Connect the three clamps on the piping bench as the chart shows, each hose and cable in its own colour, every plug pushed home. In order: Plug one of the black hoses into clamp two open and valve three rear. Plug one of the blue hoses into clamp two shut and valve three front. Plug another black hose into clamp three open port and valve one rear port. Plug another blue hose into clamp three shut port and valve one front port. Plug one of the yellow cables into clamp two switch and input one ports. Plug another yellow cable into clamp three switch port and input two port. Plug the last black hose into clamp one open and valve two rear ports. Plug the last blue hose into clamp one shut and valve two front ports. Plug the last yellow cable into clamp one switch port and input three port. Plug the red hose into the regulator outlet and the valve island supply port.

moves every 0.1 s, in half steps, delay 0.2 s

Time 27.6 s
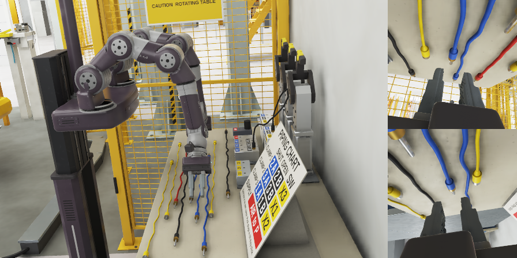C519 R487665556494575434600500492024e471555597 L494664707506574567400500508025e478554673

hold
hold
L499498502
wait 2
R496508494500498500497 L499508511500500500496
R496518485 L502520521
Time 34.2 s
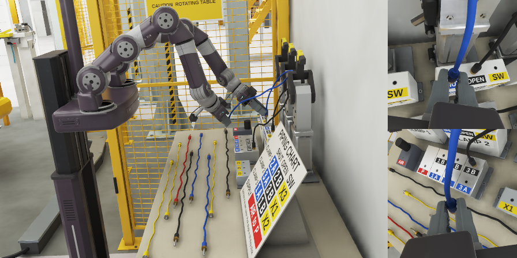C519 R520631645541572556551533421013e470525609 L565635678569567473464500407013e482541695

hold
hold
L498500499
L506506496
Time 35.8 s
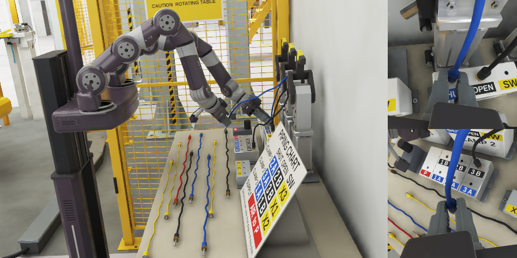C519 R520632647541571557552533421013e471526611 L569645676571564472463500407013e485553695

L496526500
L496518500
hold
L496510500
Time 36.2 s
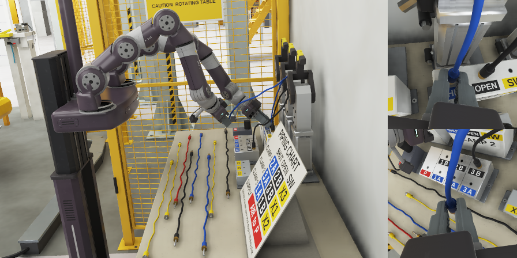C519 R520632647541571557552533421013e471527611 L569647676572564472463500407013e485556695

L496504500
L496502500
hold
hold
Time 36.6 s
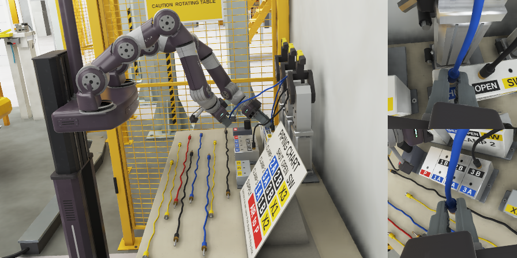C519 R520632647541571557552534421013e471527611 L569647676571564472463500407013e485555695

L497502501501500503515
L497500501501500503511
L498498499
hold
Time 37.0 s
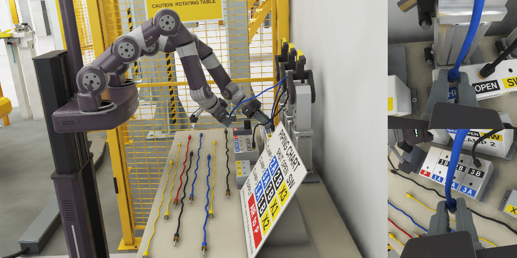C519 R520632647541571557552533421013e471526611 L569648676571565472463500407027e485555695

L494496499
L493494501
R498500499498500499500 L488492503
R497504501494500499500 L480490506
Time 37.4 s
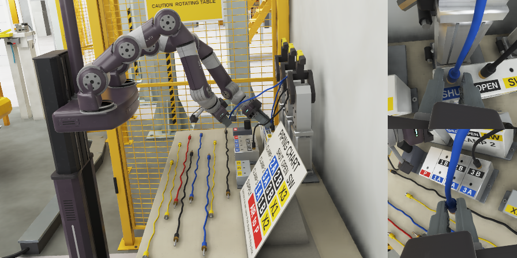C519 R520632647541571557552534421013e471526611 L569648676570565472463500407024e485555695

R497510501489500499500 L466482513502500505500
R498514504483500499500 L447468520505500513500
R505524509477500496500 L432458524508500521500
R512532512478500490500 L421450528511500525500
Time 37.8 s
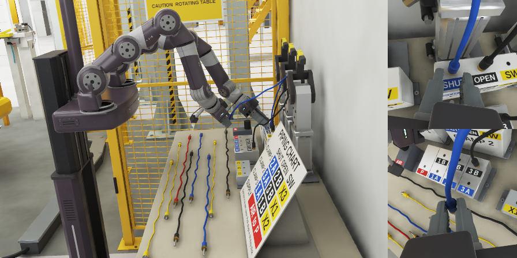C519 R520633648541574554552530420013e471526612 L564645678569567473463500407024e484550696

R520540518484502482500 L416446530510500526500
R531546523489502475500 L413446531509500528500
R533546524495500473500 L414450529509500528500
R528538520497500477500 L420454525511500525500
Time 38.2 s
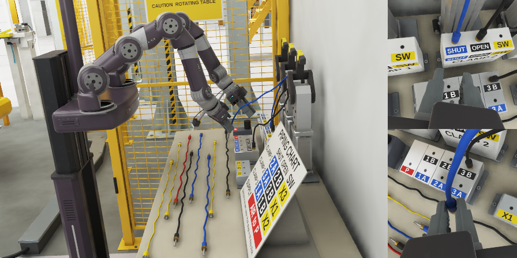C519 R523641651547577543553514416013e472531620 L548635684557579478464500407024e477531698

R522528514498502479500 L424460522510502522500
R514520508499502484500 L418466520507502519500
R508512506499500488500 L416470516505500513500
R503504503 L432480509
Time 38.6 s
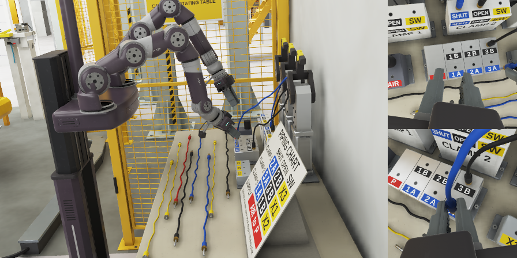C519 R530649655558571541554504416013e475543625 L534625690544588483464500407024e468515699

L455490502
L477498498
hold
hold
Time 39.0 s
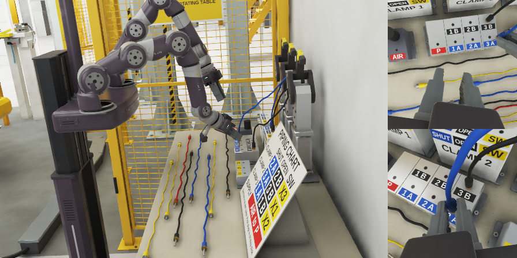C519 R531651656563567540554500416013e476547627 L518619693538591485464500407024e460507700

hold
L496498500
hold
hold
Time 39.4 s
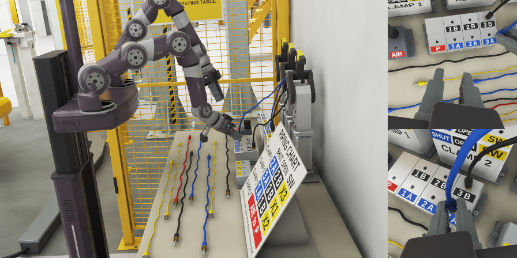C519 R532651656562567540554500416013e476547627 L518619693537592485463500407024e460507700

R497498497
hold
hold
hold
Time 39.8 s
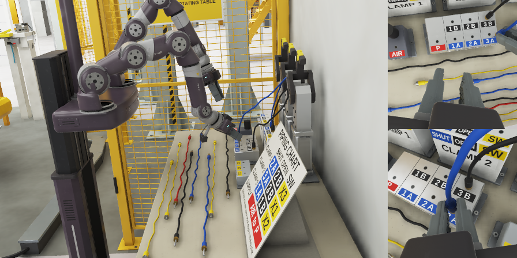C519 R532651656563567540554500416013e476547627 L517619693537592485463500407024e459507700

R507502503504500495500
R516506507509500491500
R511504505
R502500501
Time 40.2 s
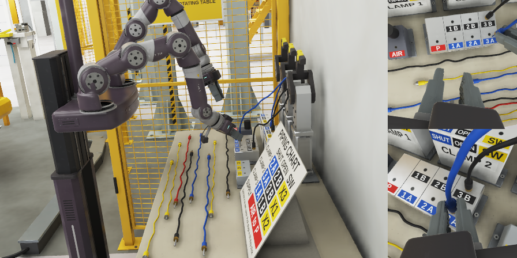C519 R533652657564565541554500416013e476548627 L517619693537592485464500407024e459507700

R498502499
R496506498
R496510498
R498514499
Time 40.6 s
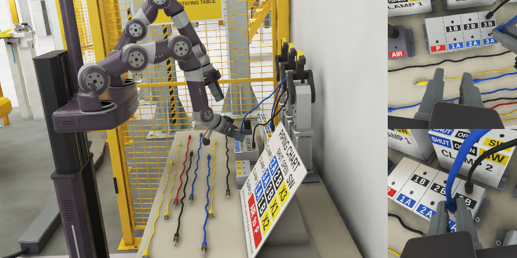C519 R534653657565563542554501416013e477550627 L517619693537592485464500407024e459507700

R498518499
R498522499
R498522499501500498500
R495524498
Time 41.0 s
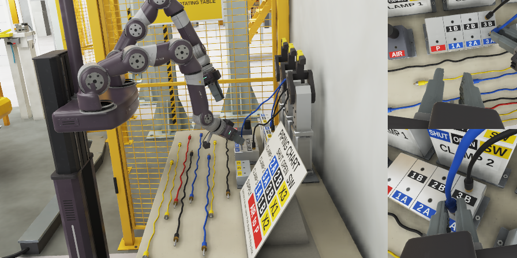C519 R534656657565563542554501416013e478554627 L517619693537592485464500407024e459507700

R496526498
R496526498
R496528498
R496524498
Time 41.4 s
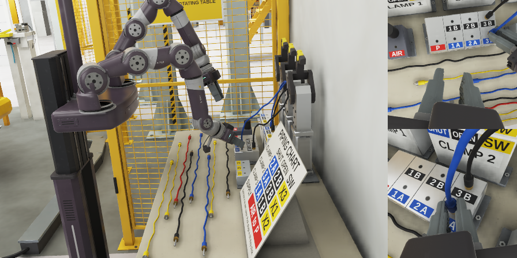C519 R534660657567561543554500416013e479558627 L517619693538592485463500407024e460507700

R496516498
hold
R496506498
R496500498
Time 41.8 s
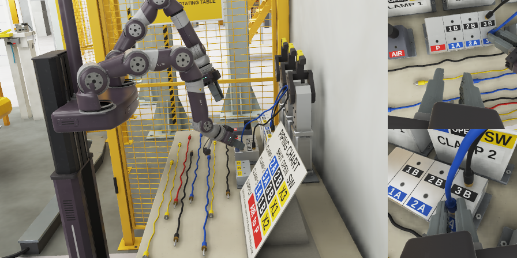C519 R534662657567561543554500416013e479561627 L517619693538592485463500407024e460507700

hold
hold
hold
hold
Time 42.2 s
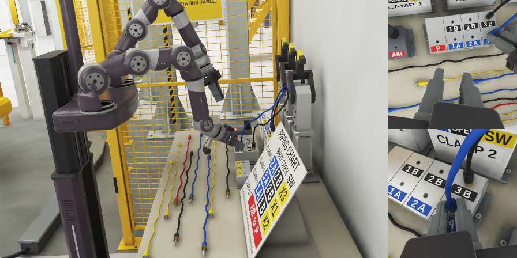C519 R534662657566562543554500416013e479560627 L518619693537592485464500407024e460507700

R498498499499500502514 L495502498501502503500
R498498499499500502512 L491508496505506504500
R496496498 L484516493509510504500
R495494498 L476522489511516505500
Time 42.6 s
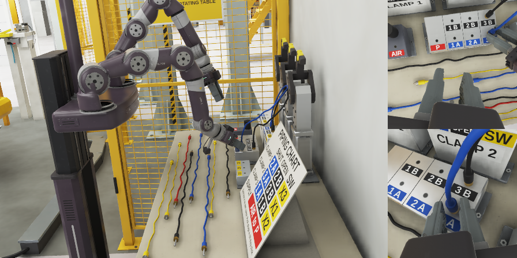C519 R534662657565563543554501416027e479559627 L517620693536592485462500407024e460507700

R488492492 L474528486511522501500
R483488490498500504500 L473532483508524497500
R471480482493500510500 L472532485512524497500
R461470475491500516500 L469532486520524500500
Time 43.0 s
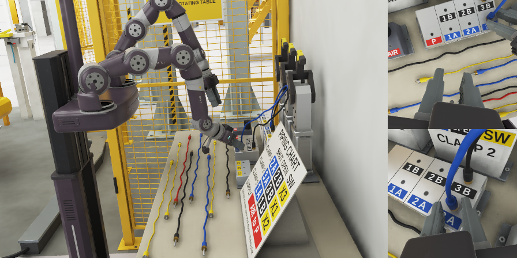C519 R532661656565563542554501416025e478558627 L513625690532594488450506414024e462509698

R454466466486498520500 L466534487523524506500
R450464455483496523500 L466536489527524508500
R449474444481492522500 L467536490528522511500
R450486431479488521500 L468534488530522511500
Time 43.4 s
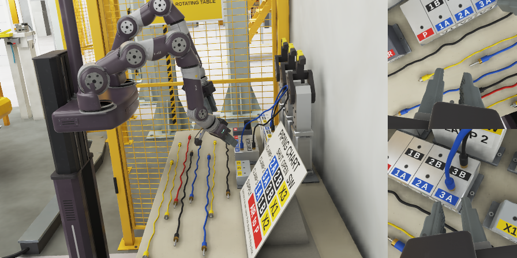C519 R525656651558572538554500416025e477547625 L507632688530595495437516424024e461514693

R455500420477484520500 L466536487526524514500
R457508412476482520500 L468534488526522516500
R457512410476480518500 L467532490525522518500
R456514409478480519500 L467532490524522520500
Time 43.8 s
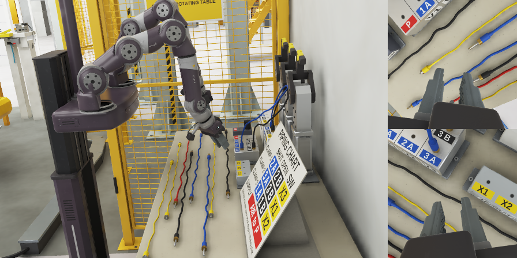C519 R514653634541587529563496422025e474536616 L500641685520597513421524443024e466519684

R457512410480480519500 L469532490522522519500
R458512408478480519500 L469534490523522517500
R459512407475482515500 L469532490525522518500
R460512409473484512500e501500465 L471528491525522518500
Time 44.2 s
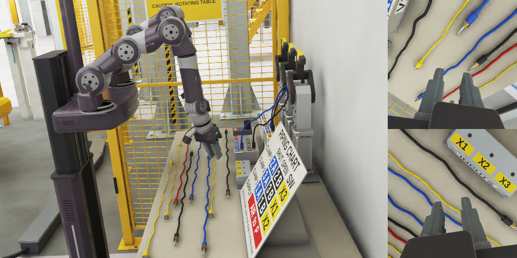C519 R506655617527594521573494432025e475534604 L494648683509596527411520459024e471526674

R470508431476488509500e501502478 L478522495518516513500
R479506455481492507500e498504490 L484514497512510508500e503518484
R485504465484494506500 L487510500511508505500
R484502467487494505500 L488510501511508505500
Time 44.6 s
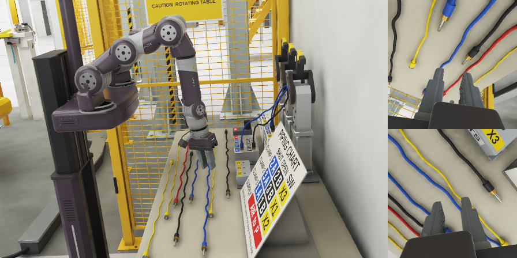C519 R498658597516599505582490444025e474533596 L488655680502590543403513477024e472535664

R484502468487494505500 L488510497510508507500
R477504454481492507500 L485516495514510508500
R467506428474486510500 L478522495522518510500
R460508409469482510500 L477526494525520512500
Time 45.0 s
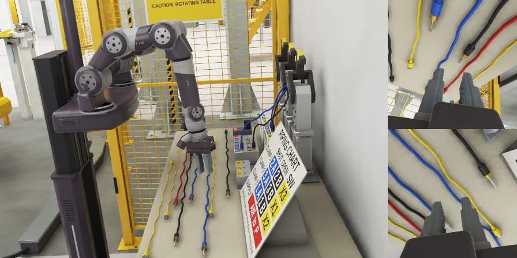C519 R496659590512599497585488448025e470535594 L486657680501587550402510484024e472539659

R460508405469482510500 L479524493521518512500
R462508406468482512500e455536484 L483518494516516509500e496526480
R463508408468482512500 L488512497509510504500
R460508409467482514500 L492506498505506502500
